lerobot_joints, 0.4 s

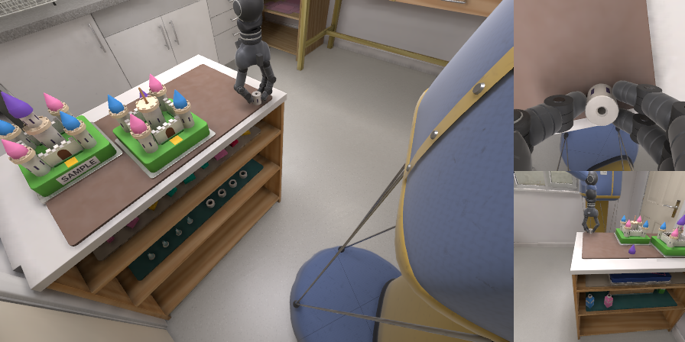R joints 100 53 -124 122 -65 -8 -83, 595 -321 839, 0 0 -100, -53 -85 0, 24, tips 0 -24 177, 15 22 178, -15 23 178. Torso joints 738. Camera 250 279 1305, 32 -52 -79, -89 -45 -6
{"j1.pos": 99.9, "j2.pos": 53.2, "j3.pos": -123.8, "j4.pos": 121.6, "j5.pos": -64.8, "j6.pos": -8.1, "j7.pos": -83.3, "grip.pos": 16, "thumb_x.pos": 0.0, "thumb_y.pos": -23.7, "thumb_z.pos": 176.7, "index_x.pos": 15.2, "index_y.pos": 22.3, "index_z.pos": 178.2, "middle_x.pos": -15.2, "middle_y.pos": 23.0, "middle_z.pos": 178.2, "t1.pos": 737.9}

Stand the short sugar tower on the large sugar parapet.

{"j1.pos": 99.9, "j2.pos": 53.2, "j3.pos": -123.8, "j4.pos": 121.6, "j5.pos": -64.8, "j6.pos": -8.1, "j7.pos": -83.3, "grip.pos": 5, "thumb_x.pos": 0.0, "thumb_y.pos": -16.2, "thumb_z.pos": 174.4, "index_x.pos": 15.2, "index_y.pos": 17.0, "index_z.pos": 177.0, "middle_x.pos": -15.2, "middle_y.pos": 17.5, "middle_z.pos": 176.9, "t1.pos": 737.9}
